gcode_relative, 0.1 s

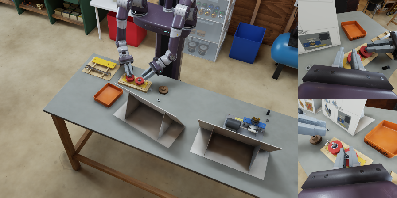R 526 -41 81, 61 59 -53, 70 -71 1, 15. L 539 75 113, 66 -55 -51, -64 -77 -1, 25. Base. Camera 1758 641 1452, -60 -26 -76, -41 91 1

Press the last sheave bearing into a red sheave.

T1 G91 G1 X0.0 Y-0.4 Z-2.4 A0.0 B0.0 C0.0 S0.1
